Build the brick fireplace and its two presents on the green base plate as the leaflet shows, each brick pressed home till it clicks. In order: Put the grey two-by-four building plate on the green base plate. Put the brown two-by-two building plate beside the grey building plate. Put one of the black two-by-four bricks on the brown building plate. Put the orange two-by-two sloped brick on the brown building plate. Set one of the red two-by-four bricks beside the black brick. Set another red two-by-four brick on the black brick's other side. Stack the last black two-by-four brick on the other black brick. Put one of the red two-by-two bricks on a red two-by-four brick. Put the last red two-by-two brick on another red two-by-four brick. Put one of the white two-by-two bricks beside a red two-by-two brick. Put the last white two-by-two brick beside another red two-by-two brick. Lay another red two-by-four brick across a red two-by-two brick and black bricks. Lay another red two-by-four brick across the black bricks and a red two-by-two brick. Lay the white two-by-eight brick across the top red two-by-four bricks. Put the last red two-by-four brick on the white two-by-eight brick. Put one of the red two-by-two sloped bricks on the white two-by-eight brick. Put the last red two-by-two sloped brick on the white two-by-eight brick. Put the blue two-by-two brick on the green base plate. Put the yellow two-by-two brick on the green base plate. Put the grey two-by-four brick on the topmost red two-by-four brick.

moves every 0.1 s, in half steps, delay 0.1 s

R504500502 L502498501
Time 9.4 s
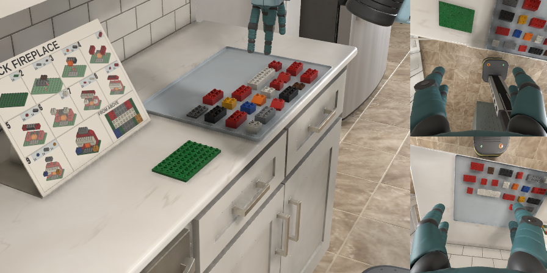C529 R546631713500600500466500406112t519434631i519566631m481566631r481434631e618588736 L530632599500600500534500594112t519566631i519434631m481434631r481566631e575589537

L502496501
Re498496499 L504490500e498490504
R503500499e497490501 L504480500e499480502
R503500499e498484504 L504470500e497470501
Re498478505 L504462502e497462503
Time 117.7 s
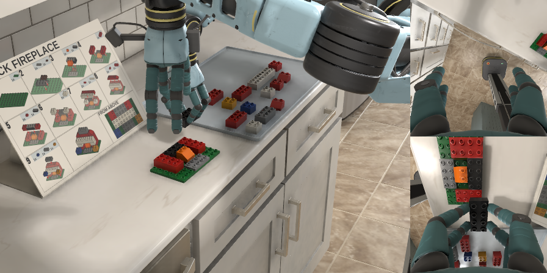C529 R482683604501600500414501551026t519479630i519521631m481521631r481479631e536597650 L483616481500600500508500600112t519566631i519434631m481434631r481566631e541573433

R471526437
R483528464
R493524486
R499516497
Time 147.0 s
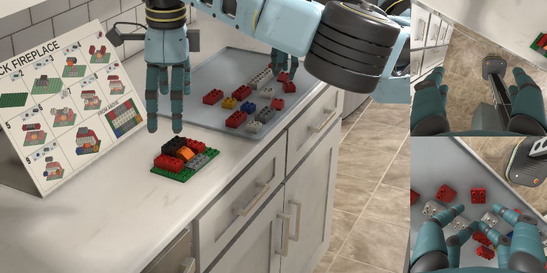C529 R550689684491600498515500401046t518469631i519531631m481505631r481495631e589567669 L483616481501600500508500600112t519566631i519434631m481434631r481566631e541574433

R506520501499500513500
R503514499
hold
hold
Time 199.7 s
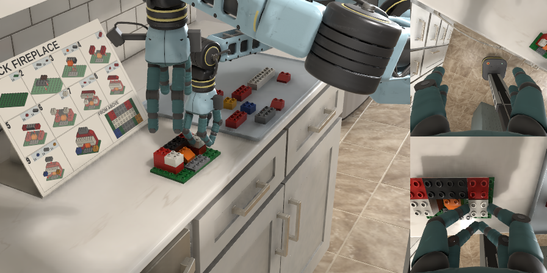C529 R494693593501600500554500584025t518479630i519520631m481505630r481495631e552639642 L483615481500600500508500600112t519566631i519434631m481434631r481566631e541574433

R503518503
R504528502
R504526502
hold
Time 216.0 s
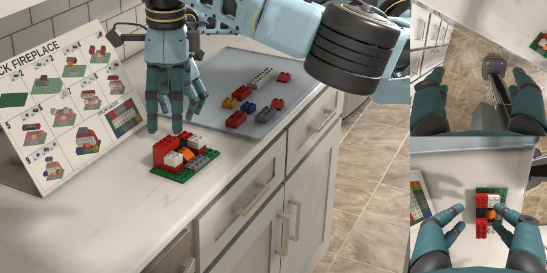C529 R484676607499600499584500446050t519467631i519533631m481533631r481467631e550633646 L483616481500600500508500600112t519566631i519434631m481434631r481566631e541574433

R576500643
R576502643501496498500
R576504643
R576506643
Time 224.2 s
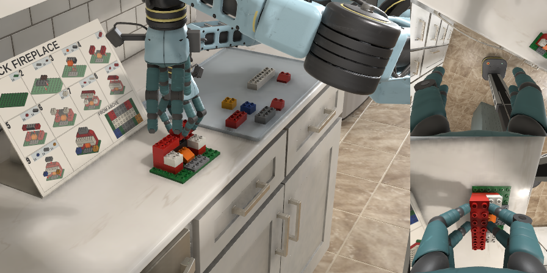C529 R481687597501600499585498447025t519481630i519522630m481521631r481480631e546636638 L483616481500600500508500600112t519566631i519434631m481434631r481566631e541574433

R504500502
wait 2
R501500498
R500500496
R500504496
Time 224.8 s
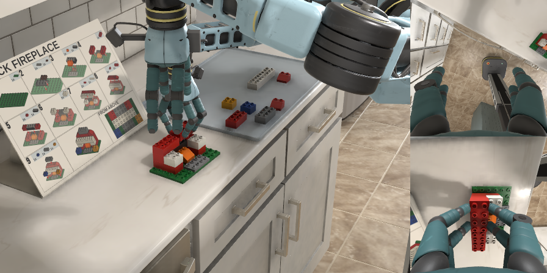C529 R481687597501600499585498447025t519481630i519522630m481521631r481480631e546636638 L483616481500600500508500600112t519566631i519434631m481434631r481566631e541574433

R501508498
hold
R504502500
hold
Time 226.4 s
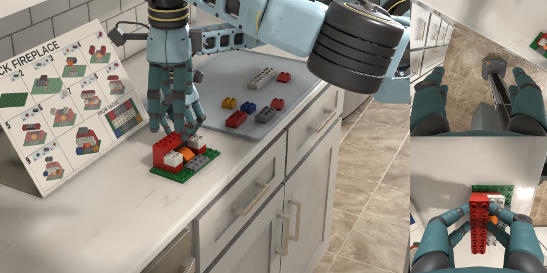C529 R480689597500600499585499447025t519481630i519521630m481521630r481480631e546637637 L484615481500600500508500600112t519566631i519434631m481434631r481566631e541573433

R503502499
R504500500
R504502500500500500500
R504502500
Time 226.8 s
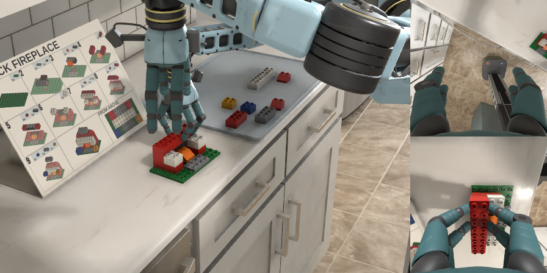C529 R480689597501600499585499447025t519481630i519522630m481521630r481480631e546637637 L482616481501600500508500600112t519566631i519434631m481434631r481566631e541574434

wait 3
R502498501t500513495i500480492m500479492r500521491
R502496501t500499500i500499500m500499500r500499500
R503494499t500498500i500502500m500502500r500498500
R503492499t500496500i500504500m500504500r500496500
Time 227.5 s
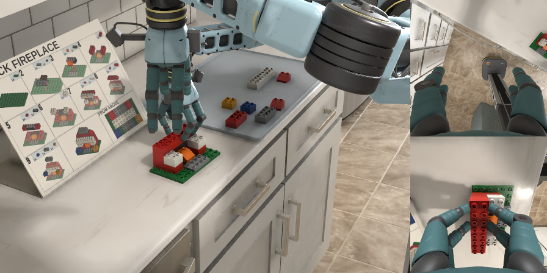C529 R480689597501600499585499447028t519479630i519523630m481522631r481478631e546637637 L483616481500600500508500600112t519566631i519434631m481434631r481566631e541574433

R504482502t500490500i500510500m500510500r500489500
R504470502t500480501i500520500m500519500r500480500
R506454507500498500500t500484501i500515500m500515500r500484500
R510444513500496500500i500509500m500510500r500490500e498490510
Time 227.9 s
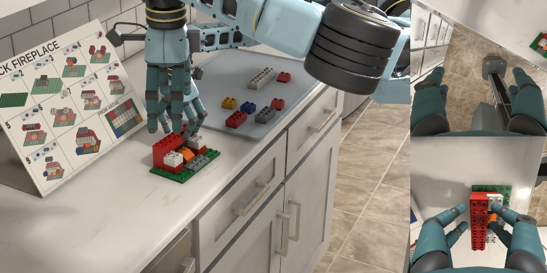C529 R480687597501600499585499447047t519469631i519532631m481531631r481469631e545636638 L483616481500600500508500600112t519566631i519434631m481434631r481566631e541574433

R524444539500488500500
R544452570500480500500r500499500
R561464604500466500500
R575474627500454500500
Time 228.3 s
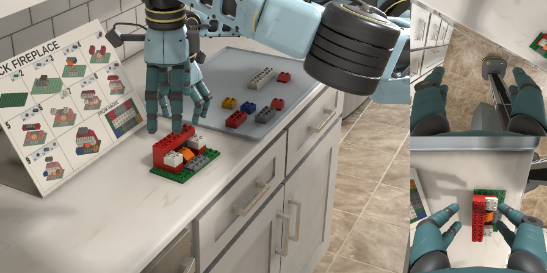C529 R484678602500600499588499452065t519459631i519540631m481540631r481459631e548634643 L483616481501600500508500600112t519566631i519434631m481434631r481566631e541574433

R583484639501442498500
R585492643501434498500
R585496643501428498500
R585498643501424498500
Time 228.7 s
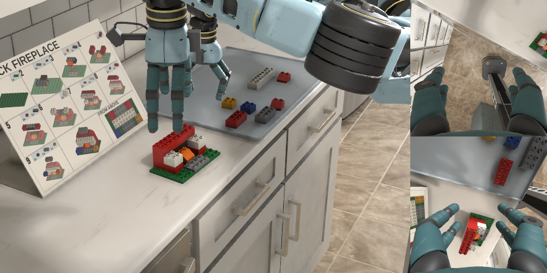C529 R496674624500600499598500480065t519459631i519540631m481540631r481459631e564626661 L483615481500600500508500600112t519566631i519434631m481434631r481566631e541574433

R586500641501422498500
R584502640502422501500
R584506640502422501500
R584508640502422501500
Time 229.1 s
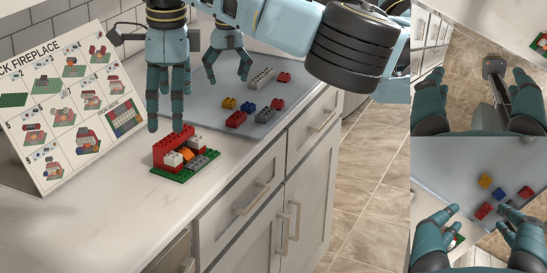C529 R513675651500600499595500531065t519459631i519540631m481540631r481459631e586599673 L483615481500600500508500600112t519566631i519434631m481434631r481566631e541574433

R584512640500424500500
R583514639500428500500
R581522639500436500500
R579530633502442501500
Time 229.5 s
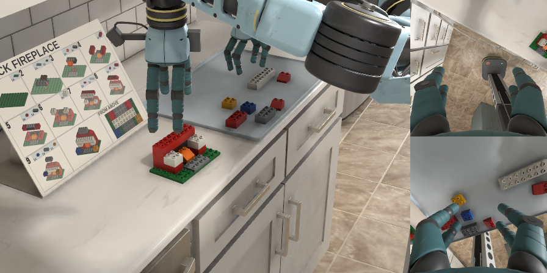C529 R525677672500600499576500565065t519459631i519540631m481540631r481459631e591583673 L483615481500600500508500600112t519566631i519434631m481434631r481566631e541574433

R570542619502454501500
R561550599502464501500
R545556570502476501500
R531556544503486499500
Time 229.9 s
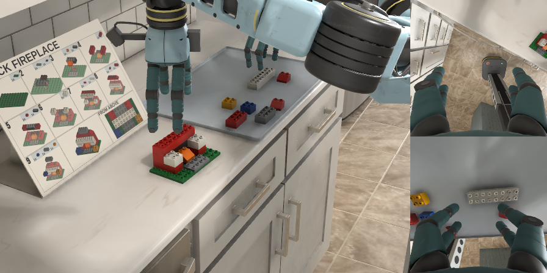C529 R537684693500600499554501584065t519459631i519540631m481540631r481459631e593580672 L483615481500600500508500600112t519566631i519434631m481434631r481566631e541574433

R517548521
R508534506
R503518499
hold
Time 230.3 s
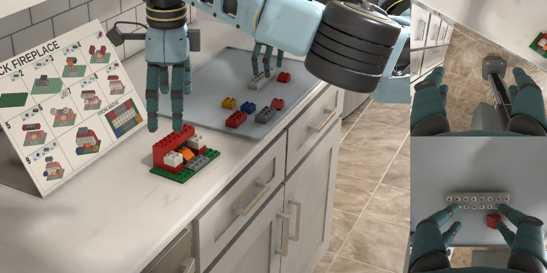C529 R541693699500600499549500587065t519459631i519540631m481540631r481459631e591587673 L483615482500600500508500600112t519566631i519434631m481434631r481566631e541574433

hold
hold
hold
R503500499
Rt500485500i500509500m500487500r500513500
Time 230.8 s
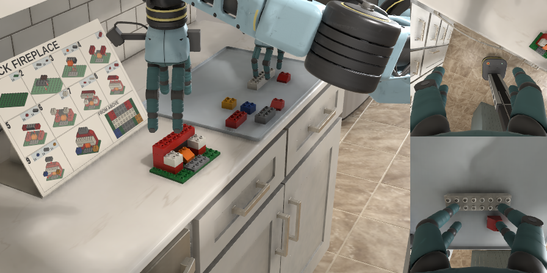C529 R541693699500600500549500587065t519459631i519540631m481540631r481459631e591587673 L483615482500600500508500600112t519566631i519434631m481434631r481566631e541574433

Rt500484500m500492502r500509502
Rt500484499i500510500m500492502r500508502
Rt500486499i500508500m500493502r500508502
Rt500488498i500507500m500491501r500510501
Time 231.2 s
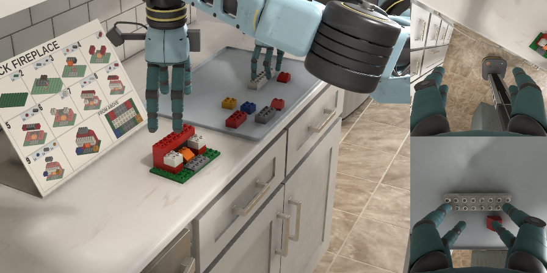C529 R541694699500600500549500587094t519440631i519550631m481531633r481469633e591587673 L483615482500600500508500600112t519566631i519434631m481434631r481566631e541574433

Rt499489498i500506500m500490500r500511500
Rt499489497i500506500m500489500r500512499
Rt500492497i500506499m500489499r500512498
Ri500506499m500489498r500512498
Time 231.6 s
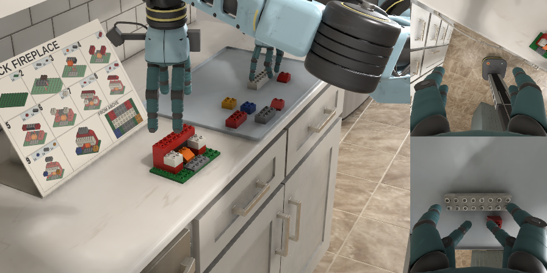C529 R541694699500600500549500587112t518427628i519557631m481521633r481481633e591587673 L483615482500600500508500600112t519566631i519434631m481434631r481566631e541574433

Ri500506499m500489498r500510498
Rr500506499
Ri500504499
Ri500504500
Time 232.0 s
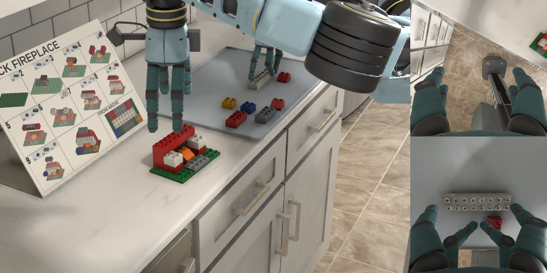C529 R541694699500600500549500587112t519425627i519563630m481509631r481491631e591587673 L483615482500600500508500600112t519566631i519434631m481434631r481566631e541574433

Ri500504500
Ri500504499
Ri500505499
R502498496i500506498
hold
R502496496i500505498
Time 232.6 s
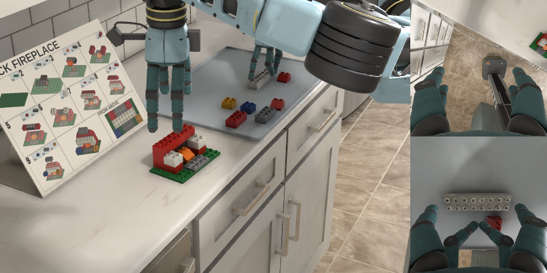C529 R541694699500600500549500587112t519425627i519570629m481508631r481492631e591587673 L483615482500600500508500600112t519566631i519434631m481434631r481566631e541574433

hold
R502498496i500503499
hold
hold
R501508498
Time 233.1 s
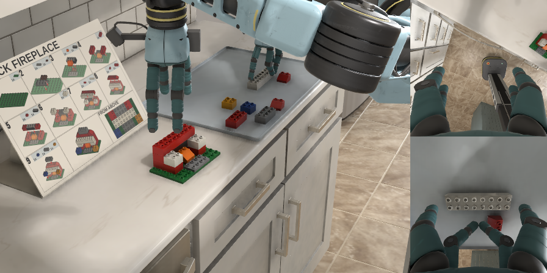C529 R540693699500600500549500587112t519425627i519575627m481508631r481492631e591587673 L483615482500600500508500600112t519566631i519434631m481434631r481566631e541574433

R501516498
R503524499
R503526499
R503522499
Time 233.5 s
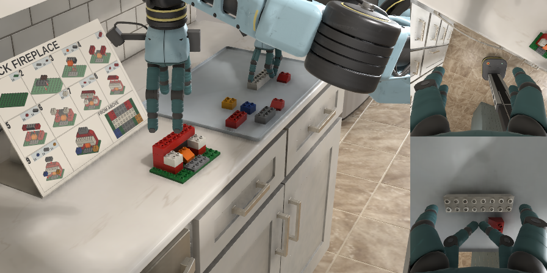C529 R540696699500600500549500587112t519425627i519575627m481508631r481492631e591589673 L483615481500600500508500600112t519566631i519434631m481434631r481566631e541574433

R501516498
R502510496
R501506498
hold
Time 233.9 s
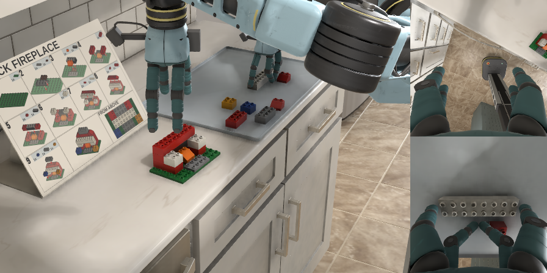C529 R540699699500600500549500587112t519425627i519575627m481508631r481492631e590592674 L483615482500600500508500600112t519566631i519434631m481434631r481566631e541574433

hold
hold
Rt500512504i500486504m500496500r500504500
Rt500514504
hold
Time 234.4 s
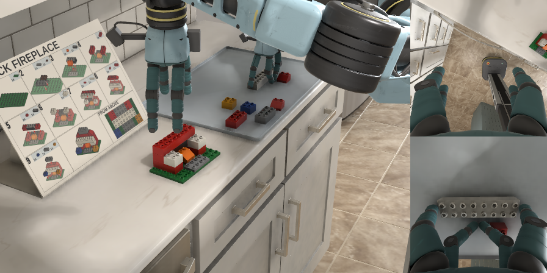C529 R540700699500600500549500587112t519427628i519573628m481508631r481492631e590592674 L483615482500600500508500600112t519566631i519434631m481434631r481566631e541574433

Rt500509504i500487506m500494497r500506497
Rt500512505i500477508m500488493r500512493
Rt500516506i500470509m500483490r500517490
hold
Ri500472508
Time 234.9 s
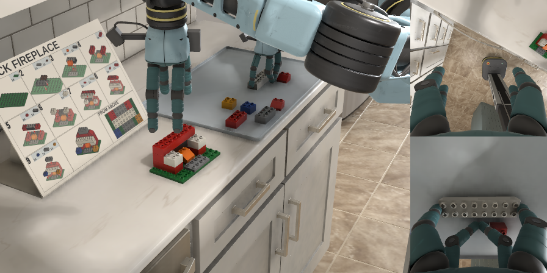C529 R540700699500600500549500587112t519431629i519571628m481505630r481494630e590592674 L483615481500600500508500600112t519566631i519434631m481434631r481566631e541574433

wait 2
R503488497
R502472495
R496446485
R487424466
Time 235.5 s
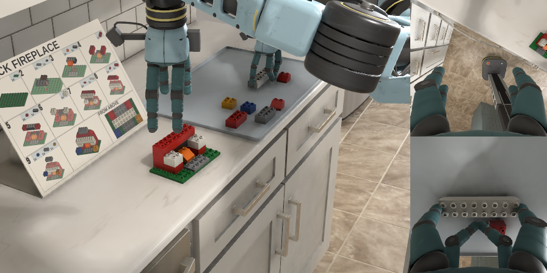C529 R540697699500600500549500587112t519431629i519571629m481505630r481494630e591590674 L483615482500600500508500600112t519566631i519434631m481434631r481566631e541574433

R471414432499500502500
R459418401
R447432374
R440446360498502499500
